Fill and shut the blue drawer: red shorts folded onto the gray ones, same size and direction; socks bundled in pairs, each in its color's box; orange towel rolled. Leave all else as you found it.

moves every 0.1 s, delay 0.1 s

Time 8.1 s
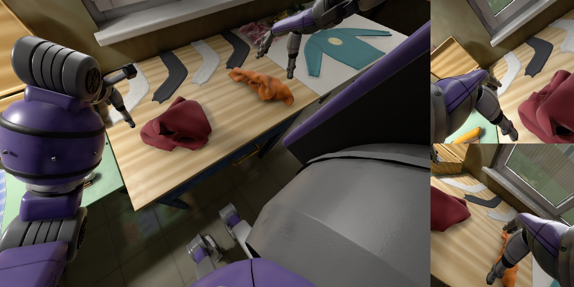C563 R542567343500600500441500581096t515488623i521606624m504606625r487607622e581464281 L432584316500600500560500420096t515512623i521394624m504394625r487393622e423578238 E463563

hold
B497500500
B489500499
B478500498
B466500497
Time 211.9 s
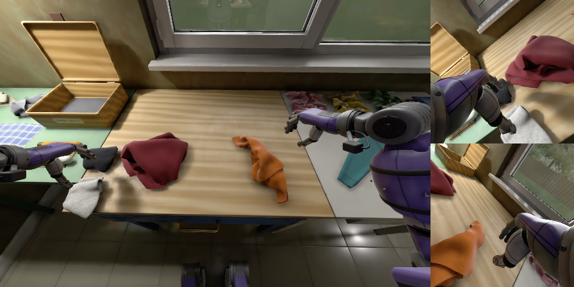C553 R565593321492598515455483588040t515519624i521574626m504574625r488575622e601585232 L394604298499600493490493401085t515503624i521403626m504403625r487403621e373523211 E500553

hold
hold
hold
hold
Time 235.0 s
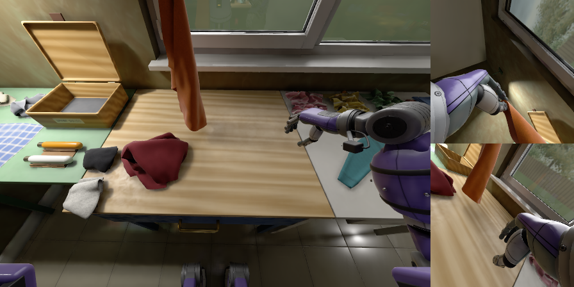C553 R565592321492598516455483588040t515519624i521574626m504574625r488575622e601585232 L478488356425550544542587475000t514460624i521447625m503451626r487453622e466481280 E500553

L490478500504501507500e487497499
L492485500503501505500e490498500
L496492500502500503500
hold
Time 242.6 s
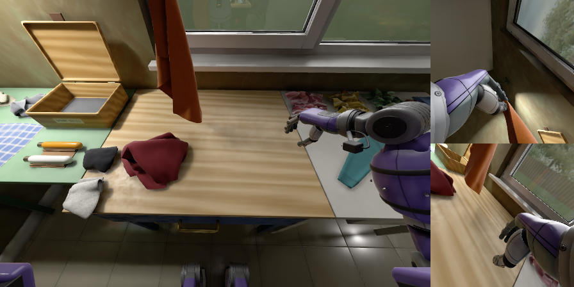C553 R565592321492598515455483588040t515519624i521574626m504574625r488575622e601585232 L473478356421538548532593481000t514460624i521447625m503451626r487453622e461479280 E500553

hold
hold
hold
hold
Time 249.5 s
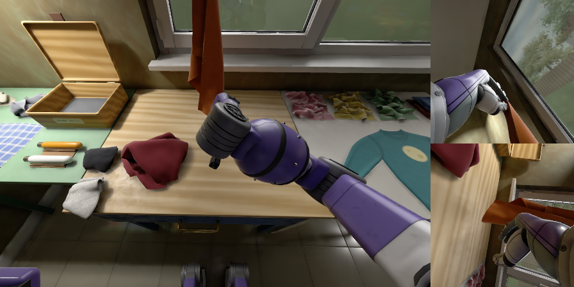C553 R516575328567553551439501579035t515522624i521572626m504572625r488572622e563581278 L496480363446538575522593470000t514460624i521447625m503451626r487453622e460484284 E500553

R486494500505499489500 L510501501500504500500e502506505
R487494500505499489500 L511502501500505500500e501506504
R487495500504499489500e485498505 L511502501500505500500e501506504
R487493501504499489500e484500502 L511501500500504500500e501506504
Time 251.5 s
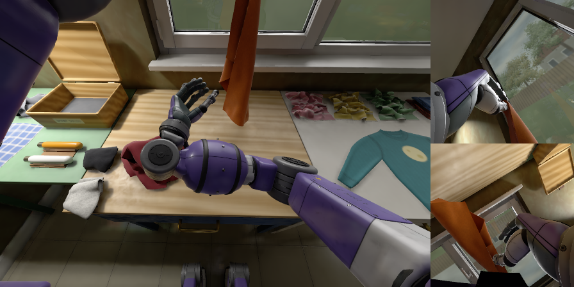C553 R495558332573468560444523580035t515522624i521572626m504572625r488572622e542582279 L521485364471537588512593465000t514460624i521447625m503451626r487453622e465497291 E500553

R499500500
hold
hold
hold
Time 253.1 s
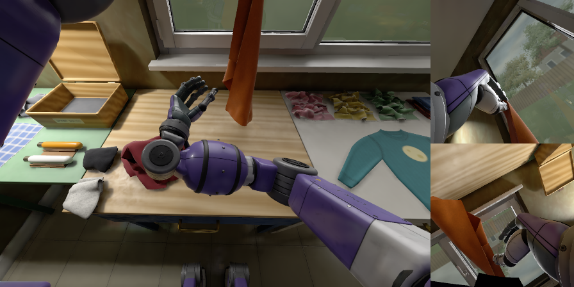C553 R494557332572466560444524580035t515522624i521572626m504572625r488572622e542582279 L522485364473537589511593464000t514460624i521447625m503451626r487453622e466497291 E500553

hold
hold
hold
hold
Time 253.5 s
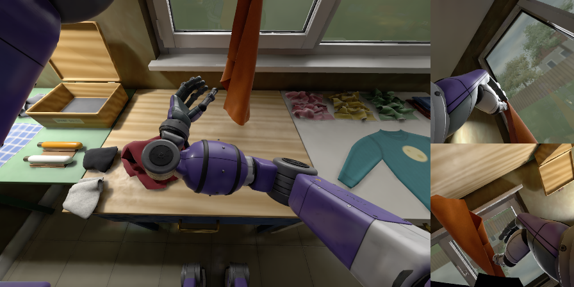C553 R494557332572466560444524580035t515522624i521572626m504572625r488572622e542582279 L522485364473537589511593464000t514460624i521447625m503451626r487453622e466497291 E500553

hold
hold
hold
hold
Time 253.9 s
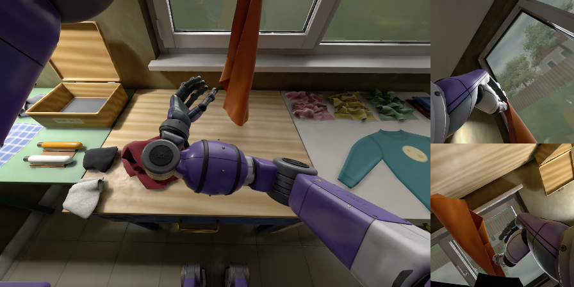C553 R494557332572466560444524580035t515522624i521572626m504572625r488572622e542582279 L522485364473537589511593464000t514460624i521447625m503451626r487453622e466497291 E500553

hold
hold
hold
hold
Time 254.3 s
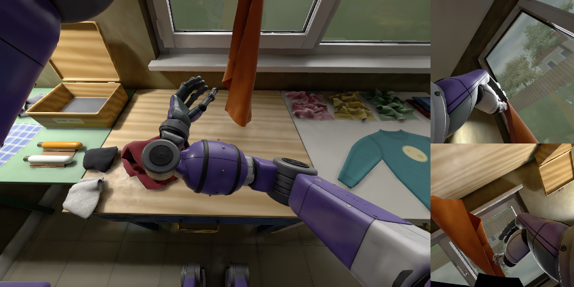C553 R494557332572466560444524580035t515522624i521572626m504572625r488572622e542582279 L522485364473537589511593464000t514460624i521447625m503451626r487453622e466497291 E500553

hold
hold
hold
hold
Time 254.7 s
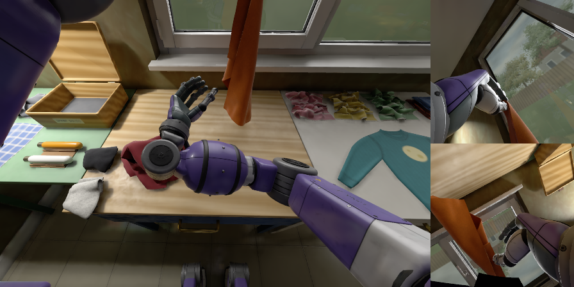C553 R494557332572466560444524580035t515522624i521572626m504572625r488572622e542582279 L522485364473537589511593464000t514460624i521447625m503451626r487453622e466497291 E500553

hold
hold
hold
hold
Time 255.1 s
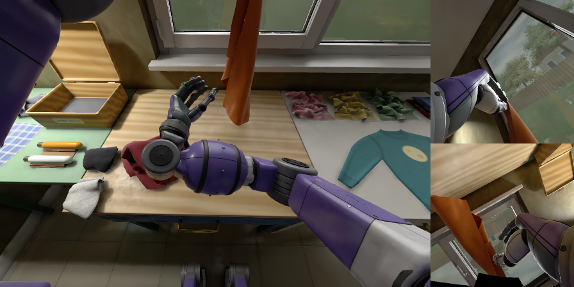C553 R494557332572466560444524580035t515522624i521572626m504572625r488572622e542582279 L522485364473537589511593464000t514460624i521447625m503451626r487453622e466497291 E500553

hold
hold
hold
hold
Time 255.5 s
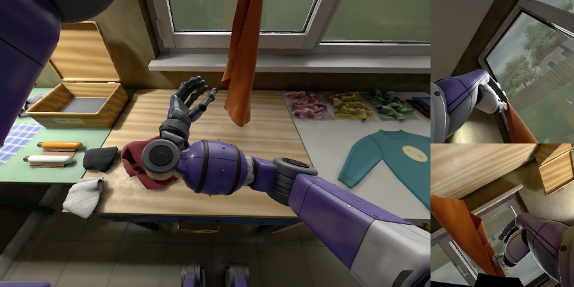C553 R494557332572466560444524580035t515522624i521572626m504572625r488572622e542582279 L522485364473537589511593464000t514460624i521447625m503451626r487453622e466497291 E500553

hold
hold
hold
hold
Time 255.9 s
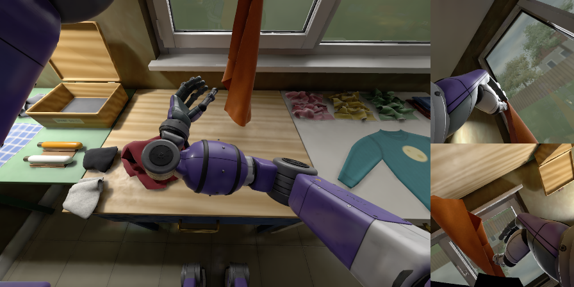C553 R494557332572466560444524580035t515522624i521572626m504572625r488572622e542582279 L522485364473537589511593464000t514460624i521447625m503451626r487453622e466497291 E500553

hold
hold
hold
hold
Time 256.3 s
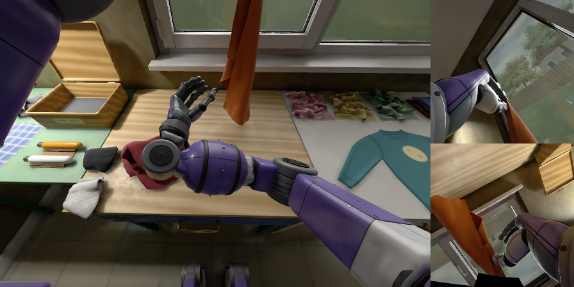C553 R494557332572466560444524580035t515522624i521572626m504572625r488572622e542582279 L522485364473537589511593464000t514460624i521447625m503451626r487453622e466497291 E500553

hold
hold
hold
hold
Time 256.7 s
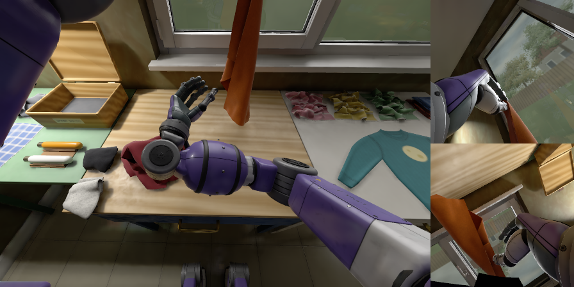C553 R494557332572466560444524580035t515522624i521572626m504572625r488572622e542582279 L522485364473537589511593464000t514460624i521447625m503451626r487453622e466497291 E500553

hold
hold
hold
hold
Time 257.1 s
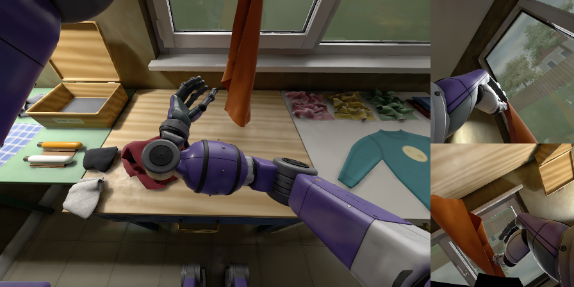C553 R494557332572466560444524580035t515522624i521572626m504572625r488572622e542582279 L522485364473537589511593464000t514460624i521447625m503451626r487453622e466497291 E500553

hold
hold
hold
hold
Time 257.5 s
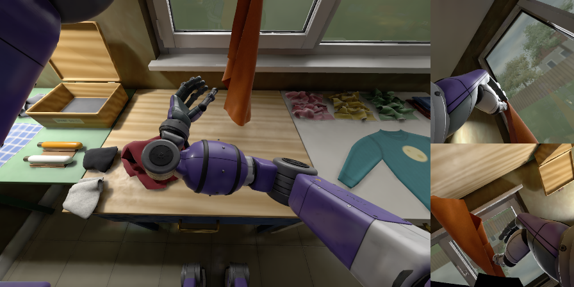C553 R494557332572466560444524580035t515522624i521572626m504572625r488572622e542582279 L522485364473537589511593464000t514460624i521447625m503451626r487453622e466497291 E500553

hold
hold
hold
hold
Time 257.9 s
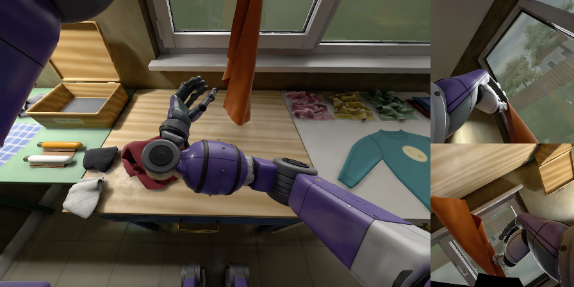C553 R494557332572466560444524580035t515522624i521572626m504572625r488572622e542582279 L522485364473537589511593464000t514460624i521447625m503451626r487453622e466497291 E500553

hold
hold
hold
hold
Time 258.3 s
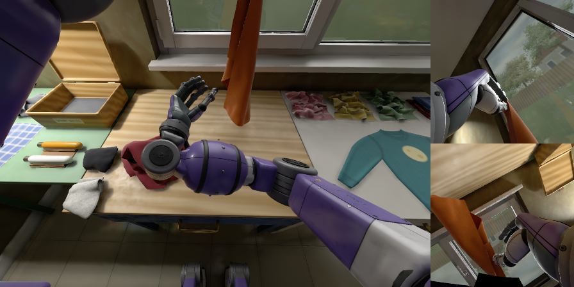C553 R494557332572466560444524580035t515522624i521572626m504572625r488572622e542582279 L522485364473537589511593464000t514460624i521447625m503451626r487453622e466497291 E500553

hold
hold
hold
hold
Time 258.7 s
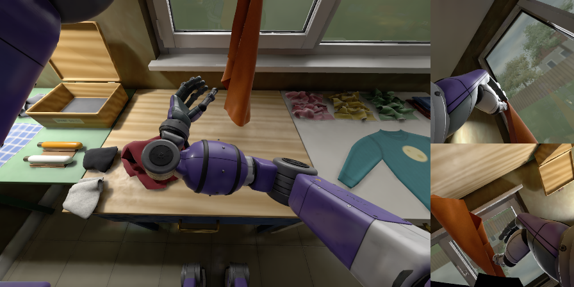C553 R494557332572466560444524580035t515522624i521572626m504572625r488572622e542582279 L522485364473537589511593464000t514460624i521447625m503451626r487453622e466497291 E500553

hold
hold
hold
hold
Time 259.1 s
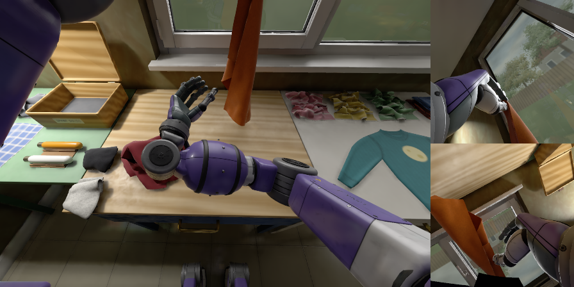C553 R494557332572466560444524580035t515522624i521572626m504572625r488572622e542582279 L522485364473537589511593464000t514460624i521447625m503451626r487453622e466497291 E500553

hold
hold
hold
hold
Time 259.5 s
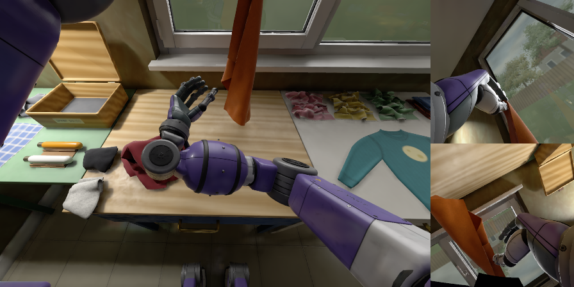C553 R494557332572466560444524580035t515522624i521572626m504572625r488572622e542582279 L522485364473537589511593464000t514460624i521447625m503451626r487453622e466497291 E500553

hold
hold
hold
hold
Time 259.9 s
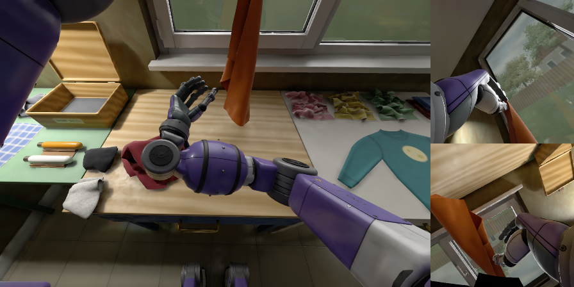C553 R494557332572466560444524580035t515522624i521572626m504572625r488572622e542582279 L522485364473537589511593464000t514460624i521447625m503451626r487453622e466497291 E500553

hold
hold
hold
hold
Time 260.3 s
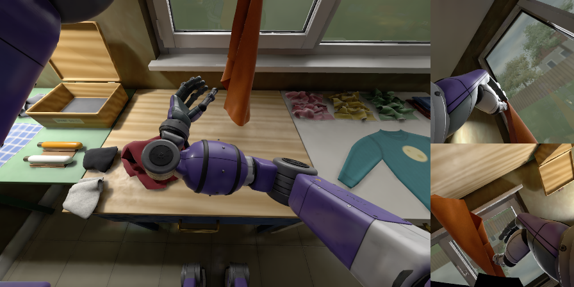C553 R494557332572466560444524580035t515522624i521572626m504572625r488572622e542582279 L522485364473537589511593464000t514460624i521447625m503451626r487453622e466497291 E500553

hold
hold
hold
hold
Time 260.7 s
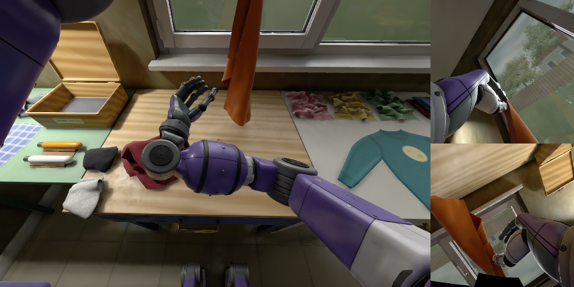C553 R494557332572466560444524580035t515522624i521572626m504572625r488572622e542582279 L522485364473537589511593464000t514460624i521447625m503451626r487453622e466497291 E500553

hold
hold
hold
R502502499498501503500t500495500i500505500m500505500r500505500
R504505498497501507500 L501500500
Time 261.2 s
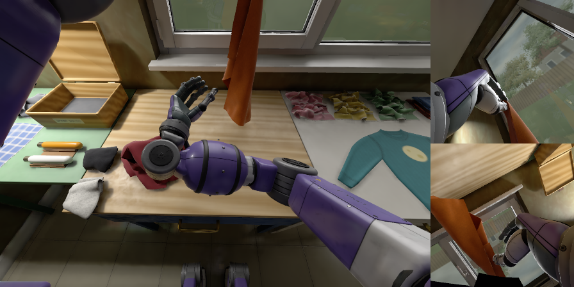C553 R494557332572466560445524580036t515521624i521572626m504572625r488572622e542582279 L522485364473537589511593464000t514460624i521447625m503451626r487453622e466497291 E500553

R506507498496501511500
R509508498494501513500 L502500500
R510509497494501514500 L502501501
R511509497494501514500 L502501501
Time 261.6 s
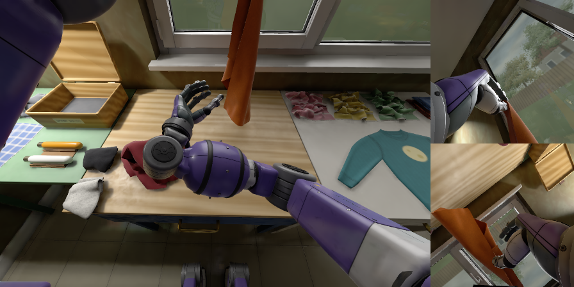C553 R498561331577483561442520579045t515517624i521577626m504577625r488577622e542585276 L523485365473537589511593464000t514460624i521447625m503451626r487453622e466497291 E500553

R511509498494501514500 L502501501
R513508498494501514500
R514507498494501514500 L502501500
R514507498494502513500 L502501500
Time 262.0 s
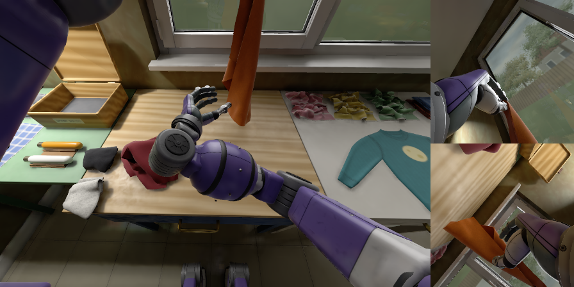C553 R503566330579506561439514578045t515517624i521577626m504577625r488577622e544588273 L524486365473538589511593464000t514460624i521447625m503451626r487453622e467498291 E500553

R515507498494502513500e508505494 L502501501
R516507499494501514500 L502501501
R517507499494501514500 L503501501
R517507498494502514500 L503501500
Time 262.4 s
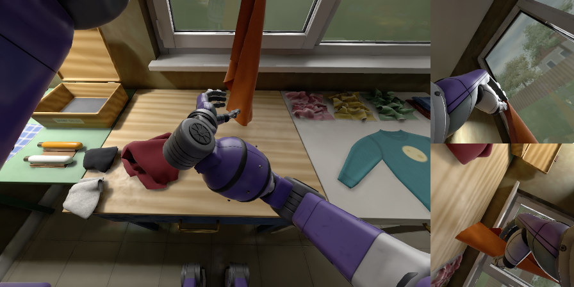C553 R510570330577528557438509578045t515517624i521577626m504577625r488577622e547591269 L525487365473538589511593464000t514460624i521447625m503451626r487453622e468498291 E500553

R518506499495502514500 L502501500
R519506499495501513500 L502502501500501500500
R522506499494501514500 L502502501
R523505499494501514500 L502502501
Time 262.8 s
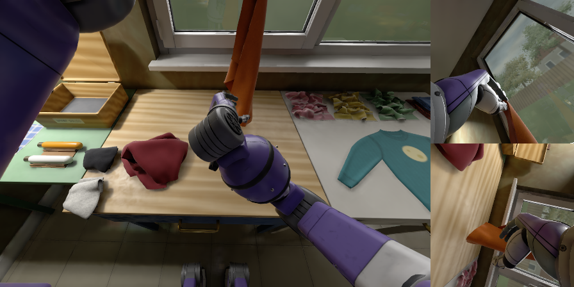C553 R518573329570548553439502579045t515517624i521577626m504577625r488577622e551594265 L526487366474538589511593464000t514460624i521447625m503451626r487453622e469499291 E500553

R524505500494501514500 L503502501500501500500
R525506500494502513500e514504492 L503502501
R526506500494502513500e519501494 L503502501
R527506500494501514500e519501492 L503502501500501500500
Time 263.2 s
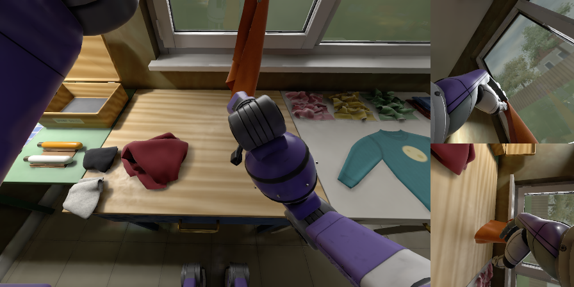C553 R528577328559567546440497580045t515517624i521577626m504577625r488577622e556596260 L527488366474538589511593464000t514460624i521447625m503451626r487453622e469499291 E500553

R528505501494501514500e516502490 L504502501
R529506501494501514500e519500491 L503502501
R529505502494500514500e519499491 L503502500500501500500
R529505503493499513500 L503502500
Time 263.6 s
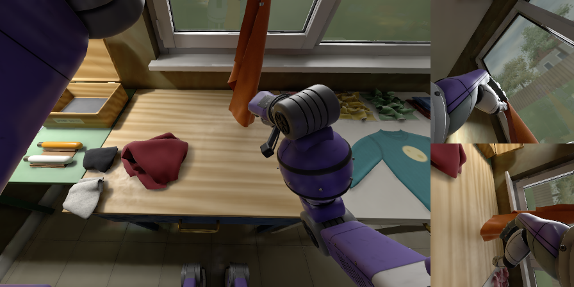C553 R540580328543581539442492581045t515517624i521577626m504577625r488577622e565597257 L528489367475538589510593464000t514460624i521447625m503451626r487453622e470500291 E500553

R530505504493498513500 L502502501500501500500
R532507505493498513500 L503502501500502500500
R533506507493497513500 L503502501
R533506509493497513500 L503502501500501500500
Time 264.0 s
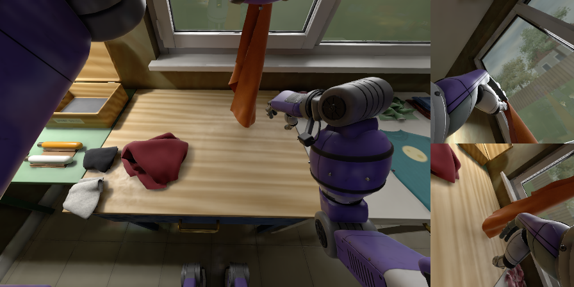C553 R553583330524592531442489581045t515517624i521577626m504577625r488577622e571597253 L530490367477537590509593464000t514460624i521447625m503451626r487453622e470501291 E500553

R535506510493497513500 L503502501500501500500t503478491
R536506511493497513500 L503502501500501500500
R537505512493497513500e511490510 L503502500500502500500
R536506512493497512500 L503502500
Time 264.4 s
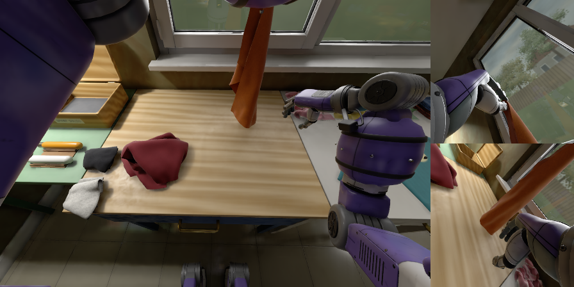C553 R567585334504598521441485579045t515517624i521577626m504577625r488577622e577593254 L531491367479537590509593464000t514460624i521447625m503451626r487453622e471501291 E500553

R530505510495498510500 L502502501500501500500
R521503507497499507500 L502501501
R512501504498500504500 L501500500
hold
